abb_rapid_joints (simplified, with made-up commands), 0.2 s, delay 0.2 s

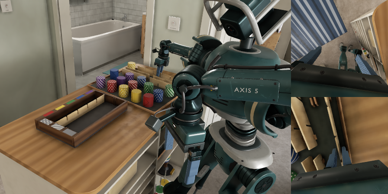R joints 117 134 -103 71 -108 82 -9, 16 -762 38, 9 -12 -99, -80 -60 0, 16. L joints -28 128 39 119 121 -78 48, 370 259 252, 0 0 -100, 0 -100 0, 110. Torso joints 428. Base. Camera 609 661 659, -30 -84 -46, -95 31 6
T_ROB_R: MoveAbsJ [116.6,134.2,-102.6,70.7,-108.2,82.1,-8.5], v10, fine, tool0;
T_ROB_R: g_MoveTo 16.2;
T_ROB_L: MoveAbsJ [-28.0,128.0,38.6,119.5,121.1,-77.9,47.6], v10, fine, tool0;
T_ROB_L: g_MoveTo 110.0;
Set_torso [427.7];
Set_base [0.0,0.0,0.0];

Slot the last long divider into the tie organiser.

T_ROB_R: MoveAbsJ [116.6,134.2,-102.8,70.6,-108.2,81.9,-8.6], v10, fine, tool0;
T_ROB_R: g_MoveTo 0.3;
Set_base [0.0,0.1,0.0];
